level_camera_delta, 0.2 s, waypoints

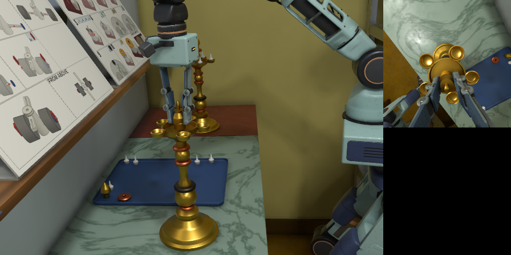R -51 302 887, 0 100 0, -91 0 42, 28. Base. Camera 630, -3 36 93, 100 7 0

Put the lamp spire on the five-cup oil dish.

R498500495499554501474 B500500500
